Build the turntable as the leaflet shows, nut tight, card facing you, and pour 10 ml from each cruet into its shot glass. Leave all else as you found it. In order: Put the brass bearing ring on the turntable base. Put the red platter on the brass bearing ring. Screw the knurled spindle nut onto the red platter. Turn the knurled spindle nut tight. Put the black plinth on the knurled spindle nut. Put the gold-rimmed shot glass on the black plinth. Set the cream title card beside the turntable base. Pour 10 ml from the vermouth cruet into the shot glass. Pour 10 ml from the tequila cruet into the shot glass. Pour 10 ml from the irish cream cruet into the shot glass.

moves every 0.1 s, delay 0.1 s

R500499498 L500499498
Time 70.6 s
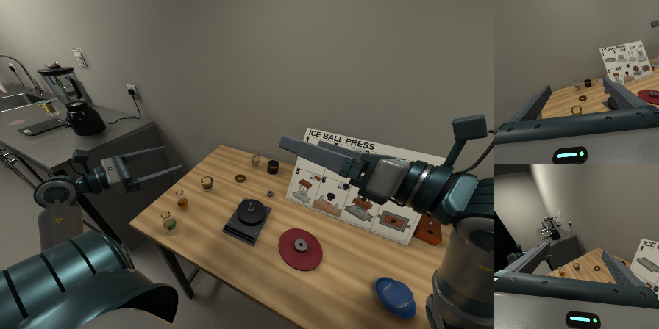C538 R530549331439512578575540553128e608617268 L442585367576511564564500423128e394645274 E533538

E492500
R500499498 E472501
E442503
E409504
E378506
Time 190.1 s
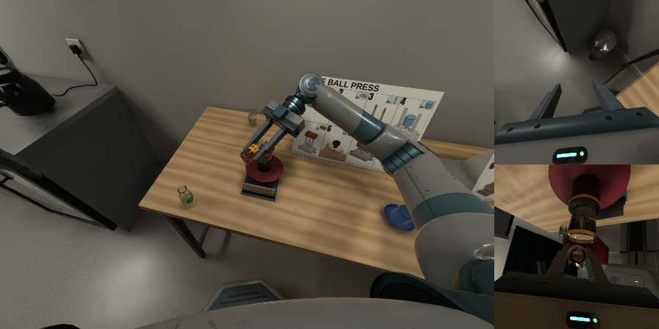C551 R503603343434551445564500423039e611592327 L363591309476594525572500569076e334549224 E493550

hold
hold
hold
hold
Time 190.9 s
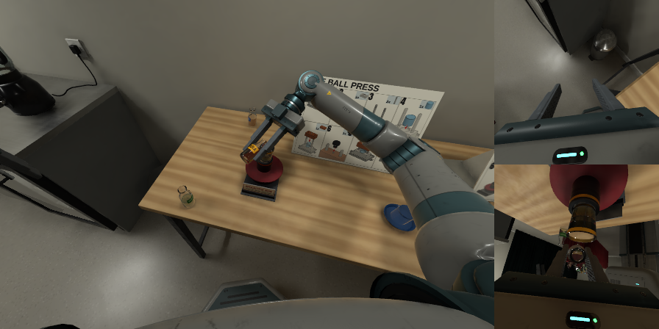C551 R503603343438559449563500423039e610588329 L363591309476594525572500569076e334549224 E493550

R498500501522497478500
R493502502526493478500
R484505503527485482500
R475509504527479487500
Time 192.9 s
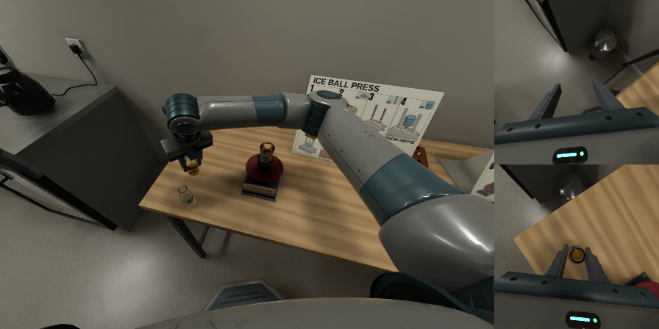C551 R450625350478594526579501561039e549569347 L364591309476594525572500569076e334549224 E493550

R496529499
R500523499501499501500
R501514499
hold
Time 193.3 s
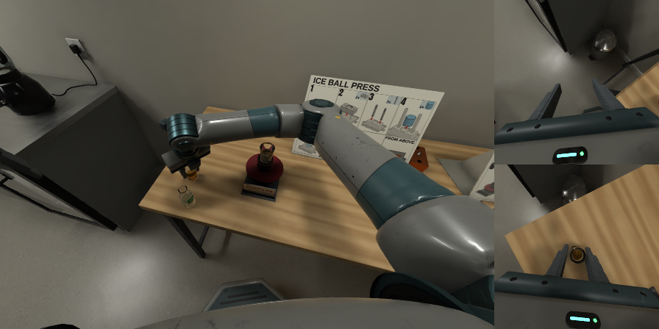C551 R449634350477593528577500563039e548574346 L364591309476594525572500569076e334549224 E493550

hold
R501499499
hold
hold
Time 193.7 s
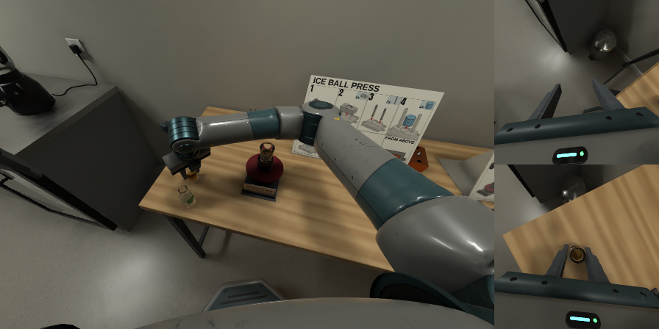C551 R449634350477593528577500563039e548574346 L364591309476594525572500569076e334549224 E493550

R501499499500500500529
hold
hold
hold
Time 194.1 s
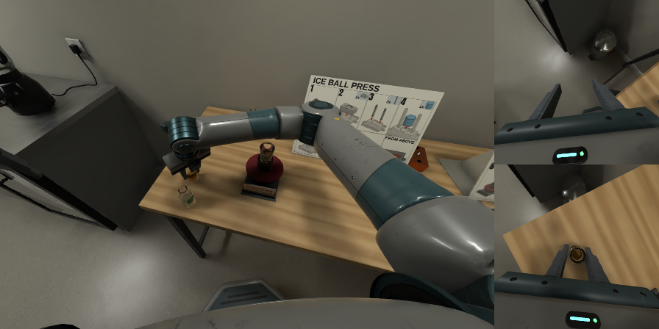C551 R449634350477593528577500563039e548574346 L364591309476594525572500569076e334549224 E493550

hold
hold
hold
hold
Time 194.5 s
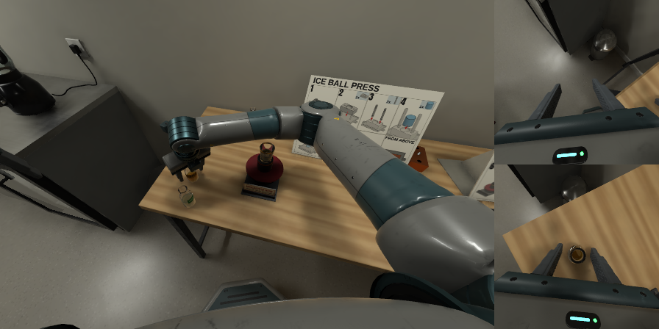C551 R449634350477593528577500563068e548574346 L364591309476594525572500569076e334549224 E493550

R502488499
R502474499
R501456499
R502444501
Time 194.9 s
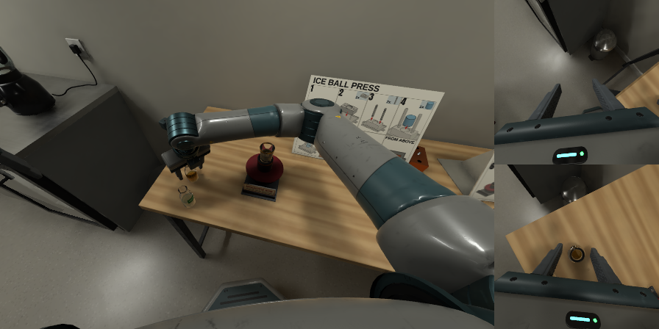C551 R449628350477593528577500563068e548571347 L364591309476594525572500569076e334549224 E493550

R508440510500502500500
R518444523500504500500
R531460540501508500500
R541477554501510500500
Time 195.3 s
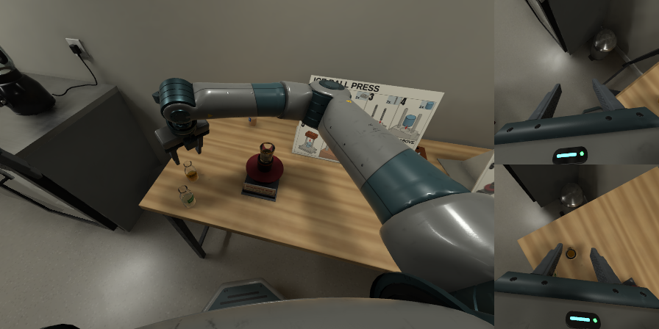C550 R452612354478593528579500561068e549562348 L364591309476594525572500569076e334549224 E493550

R547490562501512500500
R549496566501512501500
R549497566501512501500
R549497566501512501500
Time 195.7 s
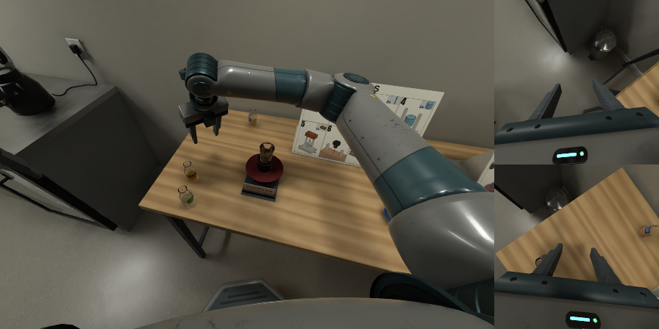C551 R468608377482593532587500550068e564559349 L364591309476594525572500569076e334549224 E493550

R550497566501512500500
R550497566502513500503
R550497567502513500500
R550497567502513500500
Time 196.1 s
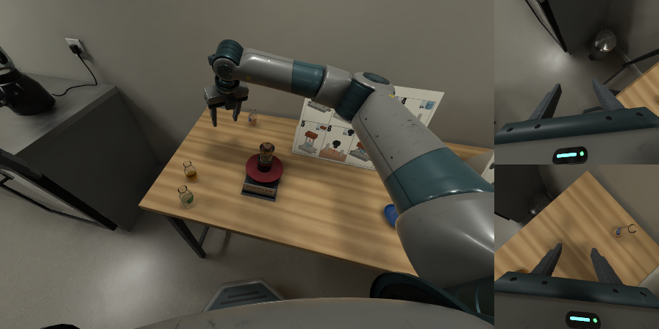C551 R484608398486593535593500537071e573558348 L363591309476594525572500569076e334549224 E493550

R550496566502512501500
R550496565502512501500
R547496561502512501500
R542498555502511500500
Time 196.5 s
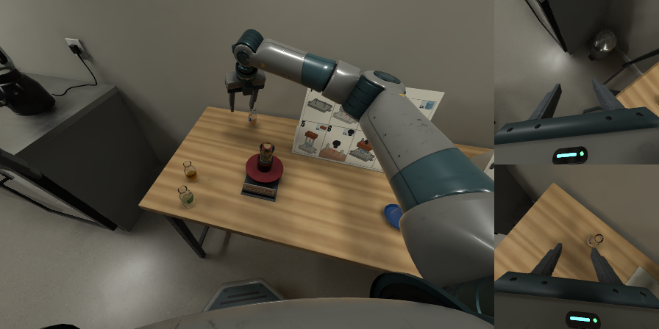C551 R497607417490592537597500526071e576557348 L363591309476594525572500569076e334549224 E493550

R531505541502508500500
R520511527502505500500
R511511513
R505507505
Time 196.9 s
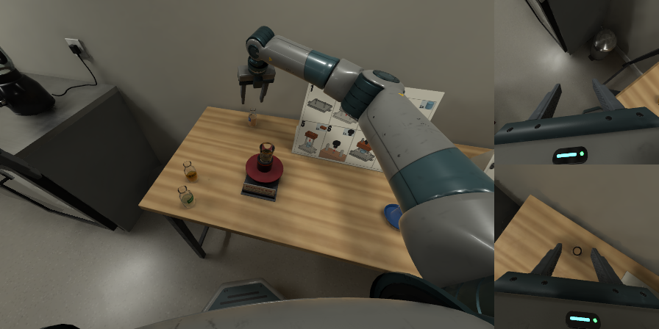C551 R507609430493592538599500517071e575557348 L363591309476594525572500569076e334549224 E493550

hold
hold
hold
hold
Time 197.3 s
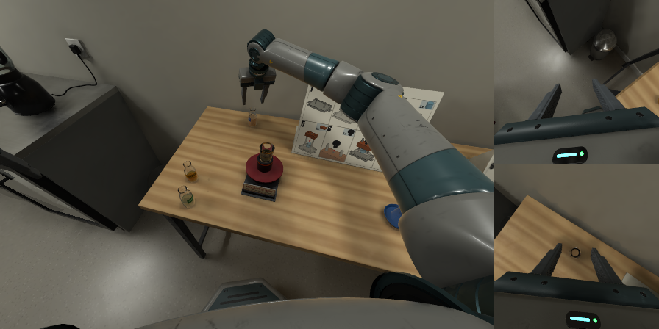C551 R508610431493592539599500517071e576558348 L363591309476594525572500569076e334549224 E493550

hold
R501510499
R501522499
R501535499499501500500
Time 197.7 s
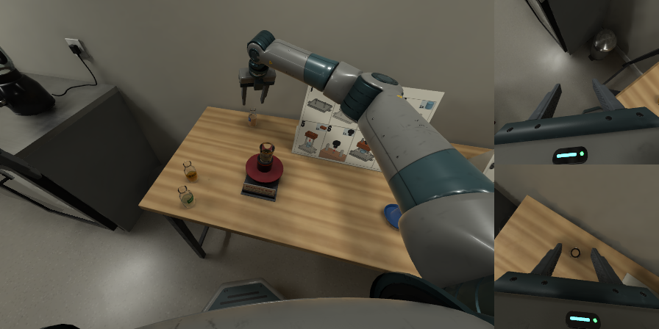C551 R508612431493592539599500517071e576558348 L363591309476594525572500569076e334549224 E493550

R500541500
R500543500
R500541500
R501534499
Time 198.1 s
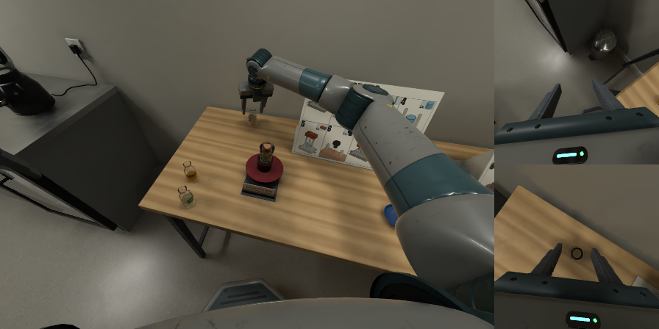C551 R507625432494592538599500516071e574564347 L363591309476594525572500569076e334549224 E493550

R501526499
R502516499
hold
R501502499
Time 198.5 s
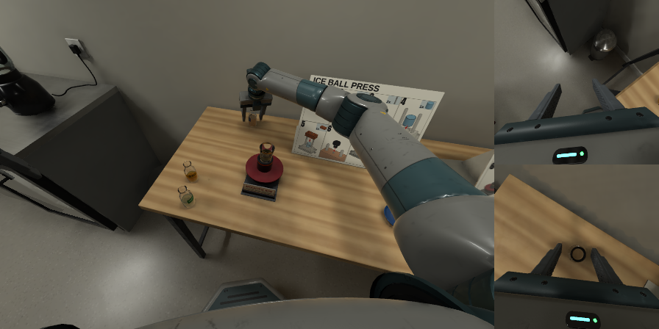C551 R507634432494592538599500516071e574570347 L363591309476594525572500569076e334549224 E493550

hold
R501499499500500500460
R501499499500500500460
R501499499500500500460
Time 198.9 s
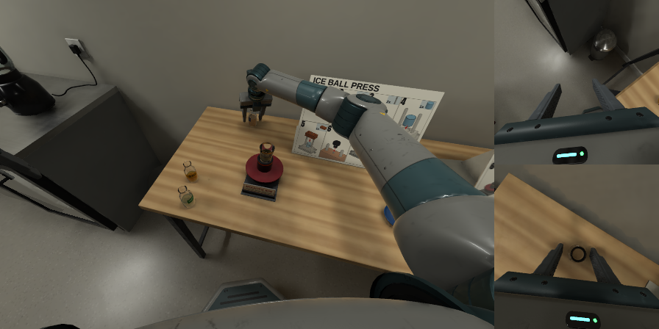C551 R508634432494592538599500516039e574570347 L363591309476594525572500569076e334549224 E493550

R501498499500500500461
hold
hold
hold
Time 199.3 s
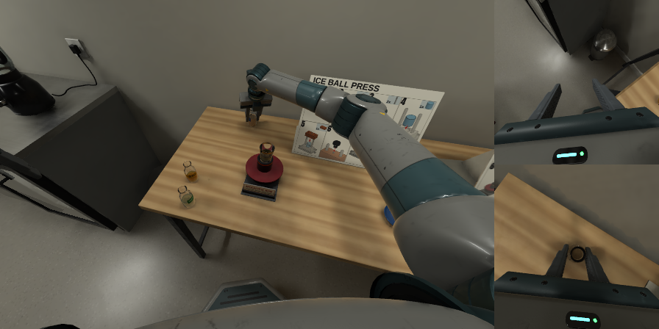C551 R508634432494592538599500516039e574570346 L363591309476594525572500569076e334549224 E493550

hold
R501498498
hold
hold
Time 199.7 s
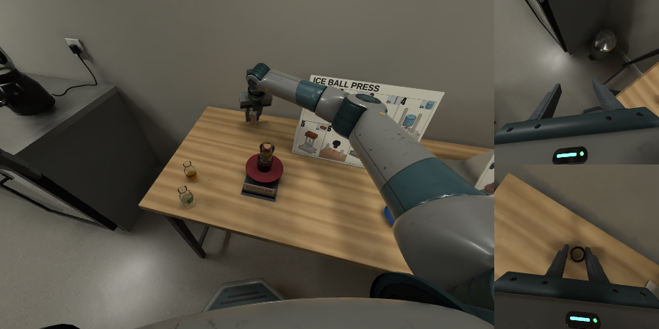C551 R507634432494592538599500516039e574570346 L363591309476594525572500569076e334549224 E493550

hold
R501487499
R501474499
R501455499
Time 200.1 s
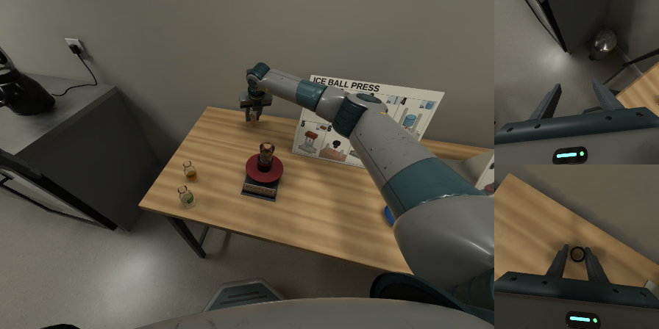C551 R507633432494592538599500516039e574570346 L363591309476594525572500569076e334549223 E493550

R501441498
R501429494499501500500
R501425487497503501500
R501431470492509503500
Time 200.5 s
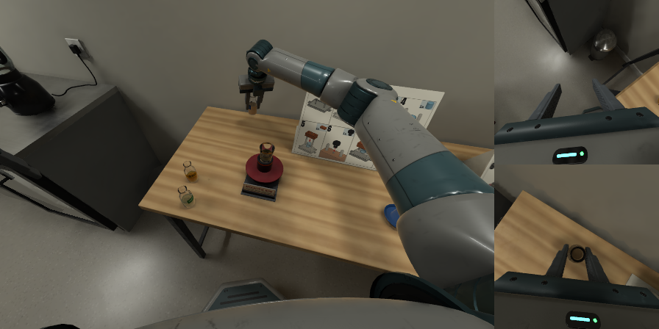C551 R507611430494592538599500515039e575558348 L363591309476594525572500569076e334549223 E493550

R501441451486515505500
R501461433480521507500
R500477421477524508500e514492497
R500491414475526509500
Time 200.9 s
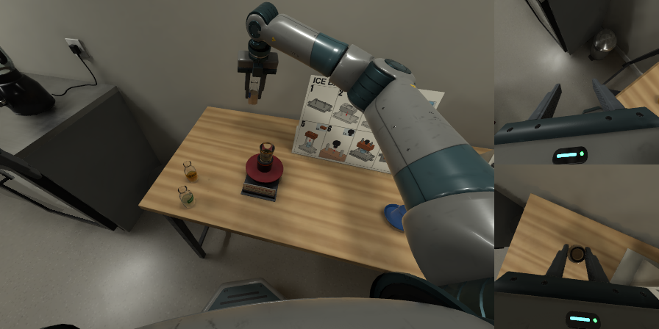C551 R507596416493596526600507498039e577551348 L363591309476594525572500569076e334549224 E493550

R500497412474527509500
R499499411473527509500e527505494
R499500411473528509500e531507492
R499499411473528509500e532511491
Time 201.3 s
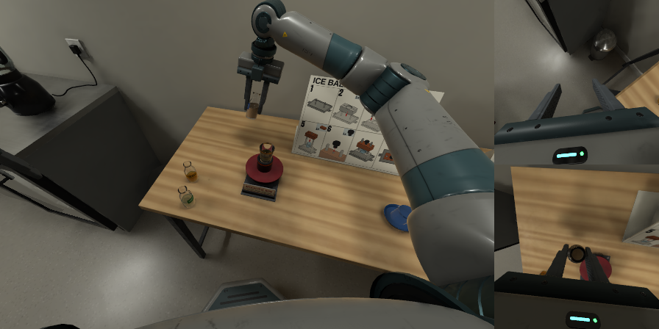C551 R506595385486599499592513462039e587552345 L363591309476594525572500569076e334549224 E493550

R498498411473528510500e534520489
R497498412473527510500e535524487
R497500416473526510500
R498508429477522508500
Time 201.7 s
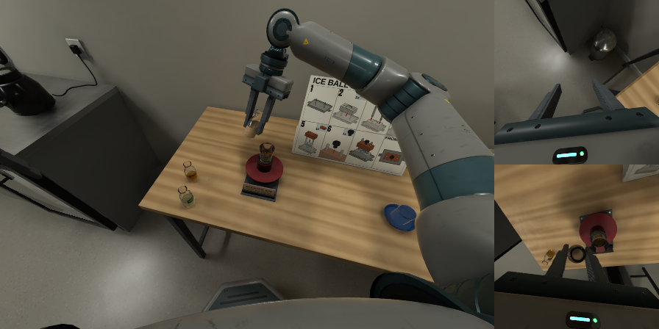C551 R505595358472594479574507434039e599559341 L363591309476594525572500569076e334549224 E493550

R498518447481516507500
R498523467485510509500
R498523483486505512500
R499517492485502516500
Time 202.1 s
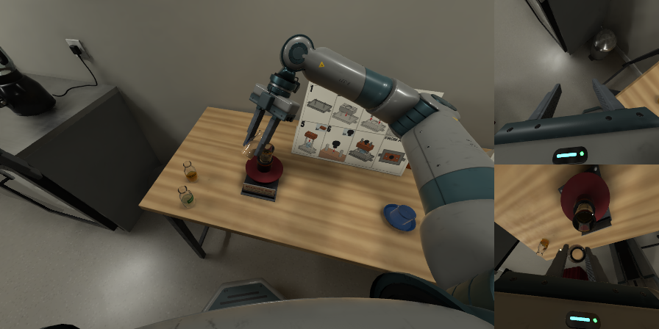C551 R504600345461586468564500423039e606566338 L363591309476594525572500569076e334549224 E493550

R499511496484500519500
R500507497485500518500
R500504498488500515500
R500502499
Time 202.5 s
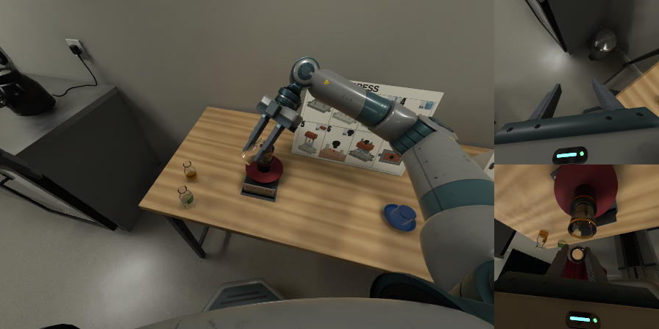C551 R504604343444569454564499423039e612579332 L363591309476594525572500569076e334549224 E493550

R500500499496500505500
hold
hold
hold
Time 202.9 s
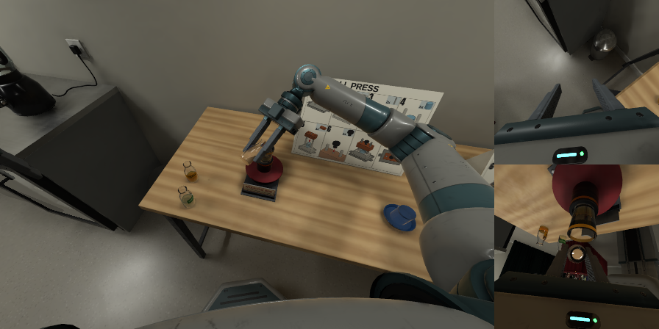C551 R503605343441565451564499423039e612581331 L363591309476594525572500569076e334549224 E493550

hold
hold
R501500498
R501501498
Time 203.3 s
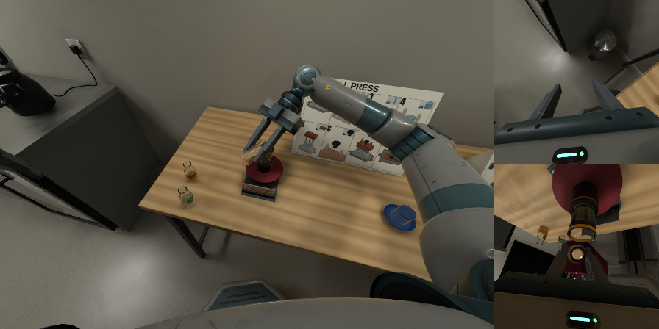C551 R503605343442565451564499423039e612582331 L363591309476594525572500569076e334549224 E493550

hold
hold
hold
hold
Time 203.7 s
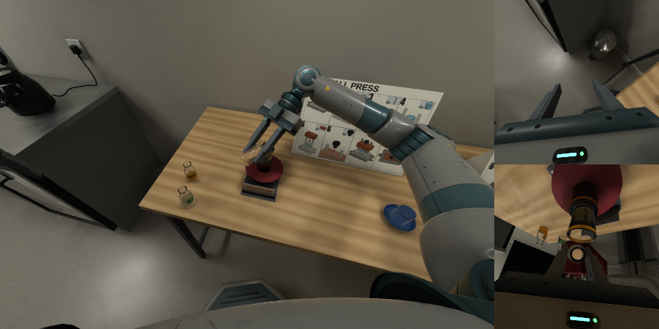C551 R503605343442565451564499423039e612582331 L363591309476594525572500569076e334549224 E493550

hold
hold
hold
hold
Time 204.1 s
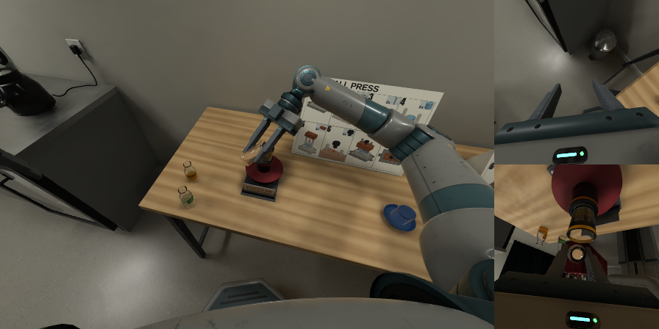C551 R503605343442565451564499423039e612582331 L363591309476594525572500569076e334549224 E493550

R502498500500500502500
R502497500499501503500
R502496500498501504500
R501496499497501504500
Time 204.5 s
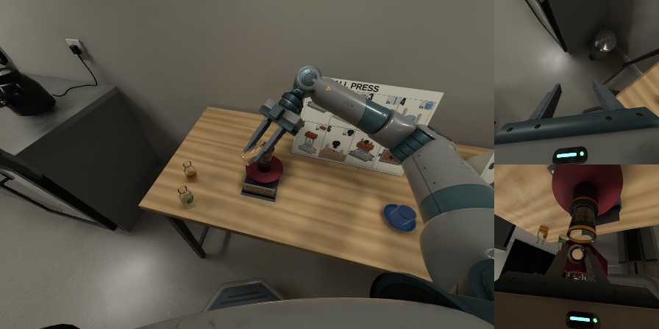C551 R504605343440563451563500422039e613582330 L363591309476594525572500569076e334549224 E493550

R501495499496500505500
R501495498496500505500
R501495499496500505500
R501496498496500505500
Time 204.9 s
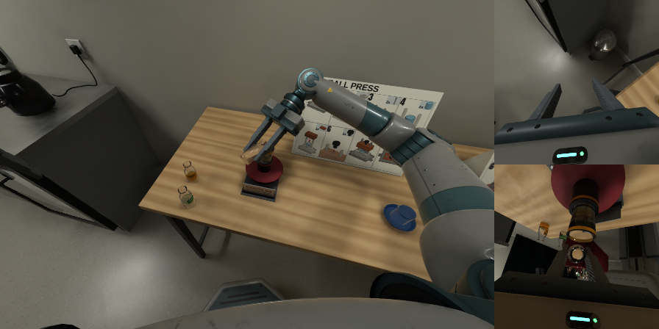C551 R504603343437558449563500422039e613584329 L363591309476594525572500569076e334549224 E493550

R501496499496500505500
R501496499497500504500
R501497499498500503500
R501498499
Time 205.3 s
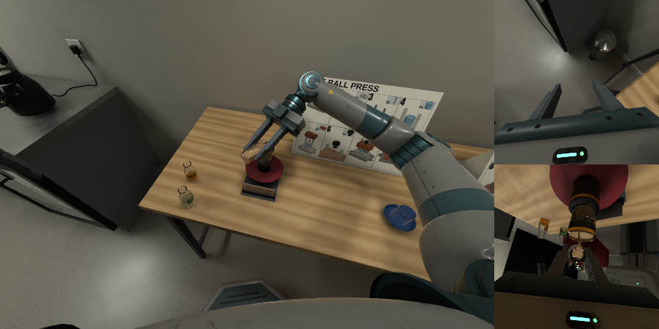C551 R504603343434553447563500422039e614586328 L363591309476594525572500569076e334549224 E493550

hold
hold
hold
hold
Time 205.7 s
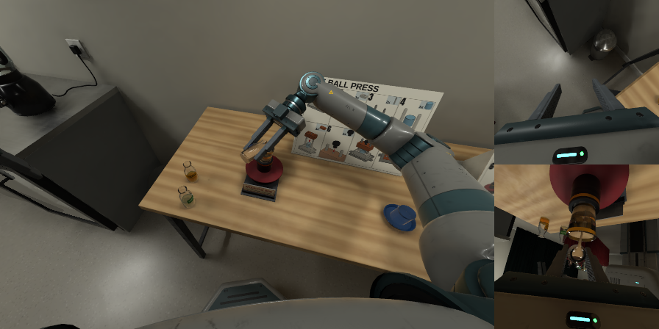C551 R504603343434552446563500422039e614586328 L363591309476594525572500569076e334549224 E493550

hold
hold
hold
hold
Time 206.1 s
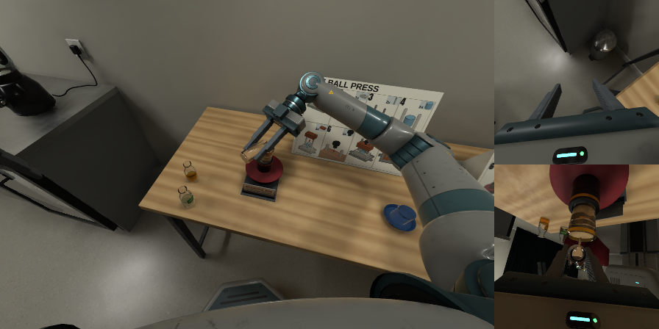C551 R504603343434552446563500422039e614586328 L363591309476594525572500569076e334549224 E493550

hold
hold
hold
hold
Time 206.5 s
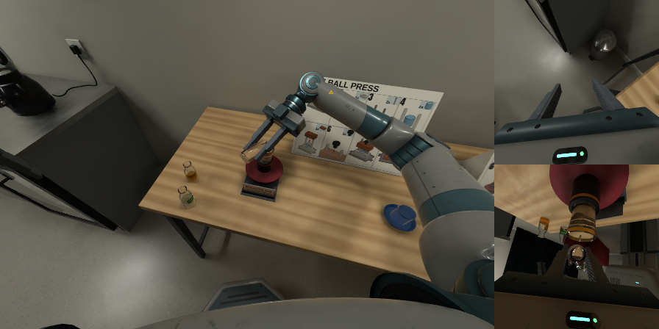C551 R504603343434552446563500422039e614586328 L363591309476594525572500569076e334549224 E493550

hold
hold
hold
hold
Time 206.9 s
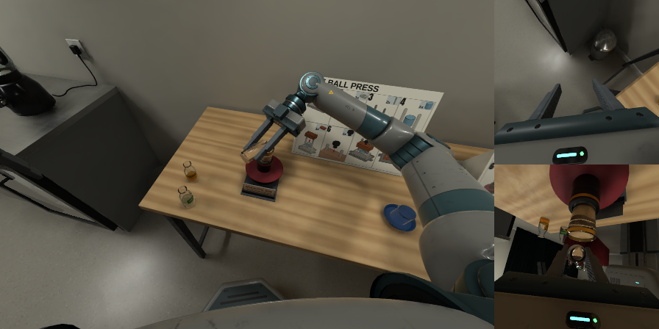C551 R504603343434552446563500422039e614586328 L363591309476594525572500569076e334549224 E493550

R501500499501500499500
R501502499503500497500
R501503499505500495500
R501503499505500494500
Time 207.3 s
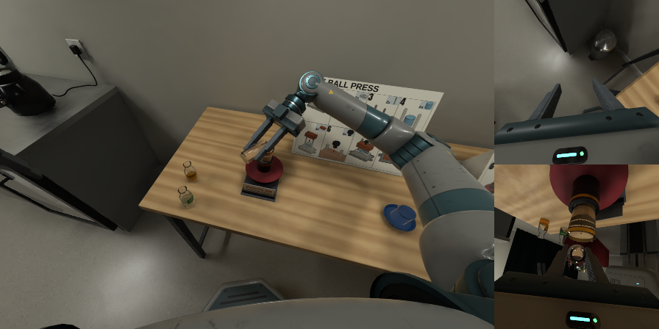C551 R504603343435555448563500422039e614585328 L363591309476594525572500569076e334549224 E493550

R501502499504500495500
hold
hold
hold
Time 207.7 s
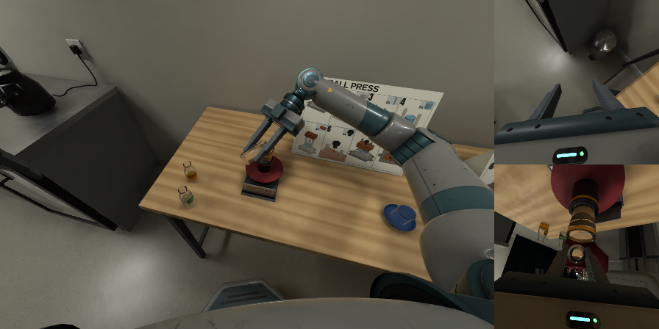C551 R504604343438560450563500422039e613584329 L363591309476594525572500569076e334549224 E493550

hold
hold
hold
hold
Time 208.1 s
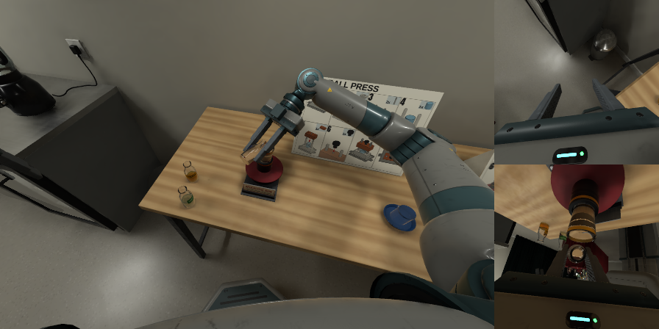C551 R504604343438560450563500422039e613584329 L363591309476594525572500569076e334549224 E493550

hold
hold
R502498500504500496500
R502498500508500491500
